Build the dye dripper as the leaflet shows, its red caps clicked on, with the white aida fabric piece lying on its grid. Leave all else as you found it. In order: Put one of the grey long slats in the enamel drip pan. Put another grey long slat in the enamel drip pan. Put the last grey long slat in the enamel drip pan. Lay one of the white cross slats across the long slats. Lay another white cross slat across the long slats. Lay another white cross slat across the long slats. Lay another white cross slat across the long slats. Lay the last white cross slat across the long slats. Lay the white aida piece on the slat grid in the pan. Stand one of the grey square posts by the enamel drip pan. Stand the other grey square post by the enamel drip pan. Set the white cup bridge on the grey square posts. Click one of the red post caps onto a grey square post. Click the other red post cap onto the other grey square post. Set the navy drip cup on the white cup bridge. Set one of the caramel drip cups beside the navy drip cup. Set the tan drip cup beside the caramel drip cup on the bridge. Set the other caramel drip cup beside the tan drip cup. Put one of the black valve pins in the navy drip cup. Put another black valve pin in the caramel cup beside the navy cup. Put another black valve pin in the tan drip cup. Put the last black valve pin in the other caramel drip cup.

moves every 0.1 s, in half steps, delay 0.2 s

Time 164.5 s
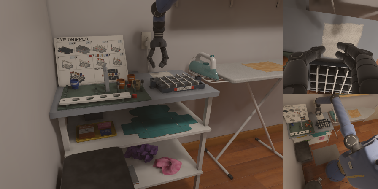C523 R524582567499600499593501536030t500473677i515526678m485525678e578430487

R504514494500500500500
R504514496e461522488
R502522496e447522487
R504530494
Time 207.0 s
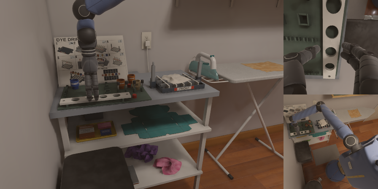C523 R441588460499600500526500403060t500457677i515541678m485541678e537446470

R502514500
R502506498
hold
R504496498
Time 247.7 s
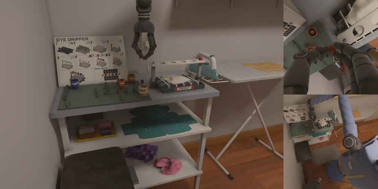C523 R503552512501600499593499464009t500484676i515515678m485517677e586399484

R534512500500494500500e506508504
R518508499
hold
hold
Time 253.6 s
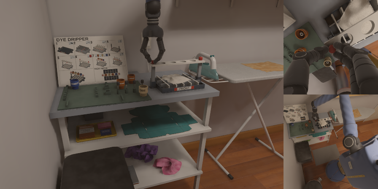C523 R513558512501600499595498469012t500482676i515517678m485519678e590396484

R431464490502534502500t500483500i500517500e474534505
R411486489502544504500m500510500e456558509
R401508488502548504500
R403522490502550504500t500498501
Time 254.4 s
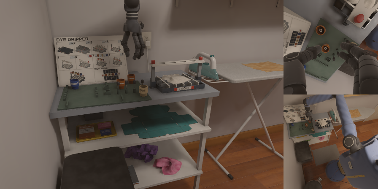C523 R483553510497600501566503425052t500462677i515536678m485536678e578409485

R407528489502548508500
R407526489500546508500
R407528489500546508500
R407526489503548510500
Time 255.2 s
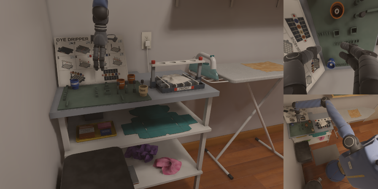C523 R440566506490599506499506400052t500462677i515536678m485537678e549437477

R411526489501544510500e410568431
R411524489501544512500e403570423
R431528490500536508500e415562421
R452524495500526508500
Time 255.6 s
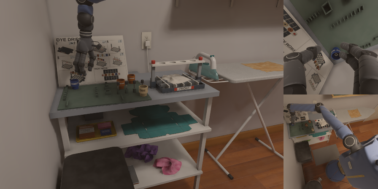C523 R420572504486599508465503406052t500462677i515536678m485537678e532451466

R468518496500518506500
R484512499502510504500
R496506496502504502500
hold
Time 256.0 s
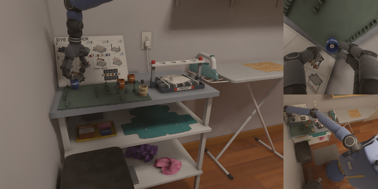C523 R407579503484598510445499416052t500462677i515536678m485537678e519460454

hold
hold
R506504500500500502500
R504512504500502502500
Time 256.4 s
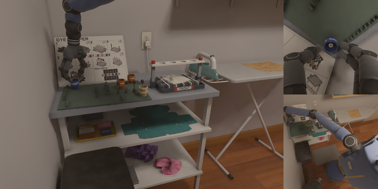C523 R406580503484598511444500417052t500462677i515536678m485537678e517461452

R506512502
R506510498
R508514496
R508516496
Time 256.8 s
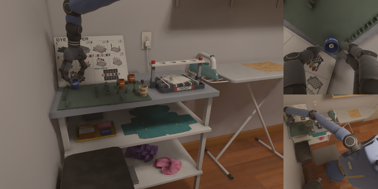C523 R405582504483598511443499418052t500462677i515536678m485537678e516463451

R508512496
R508504496
hold
hold
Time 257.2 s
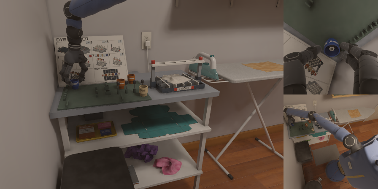C523 R405586504483598511443499418052t500462677i515536678m485537678e515465449

Rt500505500i500497501m500497501
Ri500496501m500496501
Rt500506500i500495500m500495500
Rt500506500i500494500m500494500
Rt500506500i500494500m500494500
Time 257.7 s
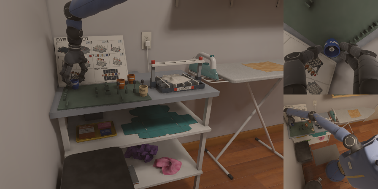C523 R405587504483598511443499418047t500465677i515535678m485535678e515465449

Rt500502500i500499500m500495500
R508496496t500502499i500498499m500499499
Rt500507498i500495499m500496499
Rt500511497i500491498m500493498
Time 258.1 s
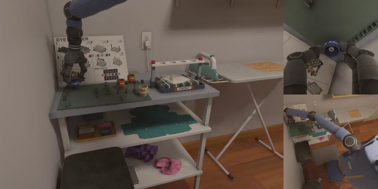C523 R405587504483598511443499418039t500469677i515531679m485530679e515465449

Rt500513496i500490497m500491497
Ri500490497
Rt500513496i500489497
R508494496m500491498
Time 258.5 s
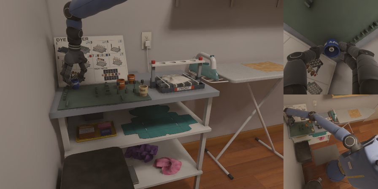C523 R405587504483598511443499418036t500471677i515530678m485529678e514466448

R508484496
R510472495
R516454497
R526444500
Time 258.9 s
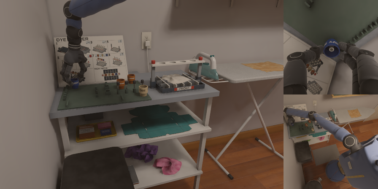C523 R405585504483598511443499418036t500471676i515530678m485529678e515465449

R548442505
R571446508
R589450513498502500500
R601456514
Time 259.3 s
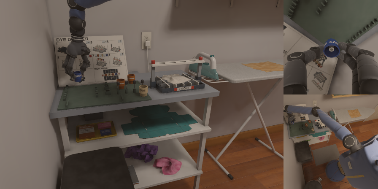C523 R412574505483598512443500418036t500471676i515530678m485529678e525457460

R605458516498502500500
R605460516498504500500
R605460516
R605462518498502498500
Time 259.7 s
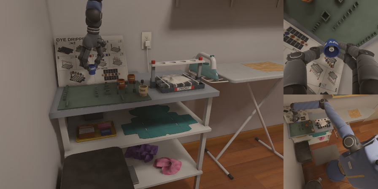C523 R433566508483598512441500419036t500471676i515530678m485529678e546440475

R605462518
R607462518498502498500e567436518
R607460518e571442516
R605460516498502500500e567440510
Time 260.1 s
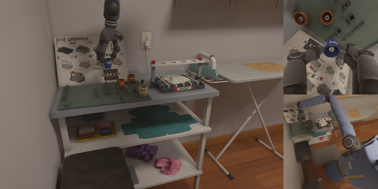C523 R455558511483598513440500420036t500471676i515530678m485529678e563421482

R605460518498502500500e564442506
R607462516498502498500
R605462516498502498500
R605462518498502500500
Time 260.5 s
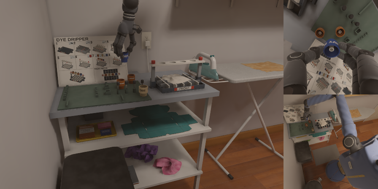C523 R478550515483598513439500421036t500471676i515530678m485529678e580405485

R607464518498504500500
R607470516
R607480516
R609490518500502500500e560478495
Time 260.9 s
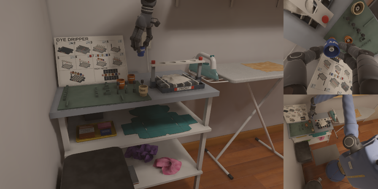C523 R500543519483598512437499422036t500471676i515530678m485529678e597392484

R609500518
R609504516498504498500
R609506516
R607508516500502500500
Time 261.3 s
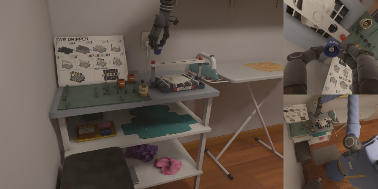C523 R524542523484598513436499423036t500471676i515530678m485529678e613383481

R607508516500502500500
R607508514e552498493
R605508514500502500500
R599510514500504500500
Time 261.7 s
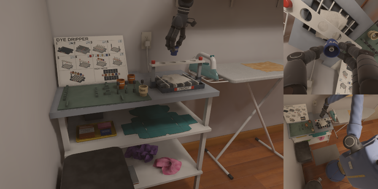C523 R547545526484598512434499424036t500471676i515530678m485529678e625378478

R585512511
R569514508500502498500
R544512505
R528512502
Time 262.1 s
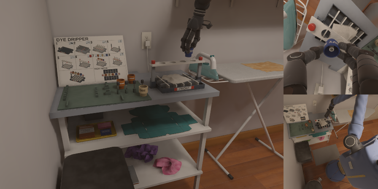C523 R568548530484598513433499426036t500471676i515530678m485529678e637377475

R514506499
hold
R500496496
hold
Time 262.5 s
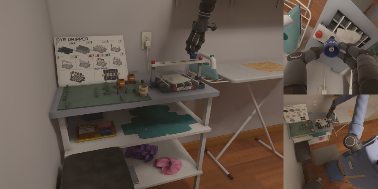C523 R573550531485598513433499426036t500471676i515530678m485529678e640377475

hold
hold
hold
R496498496
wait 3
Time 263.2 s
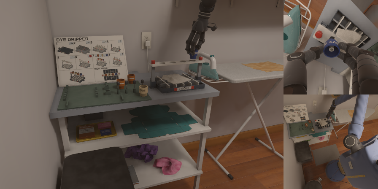C523 R573550530485598513433499426036t500471676i515530678m485529678e639377475

hold
R498502496
R498506496498500500500
R498506496498500498500
R500506496
R500508496
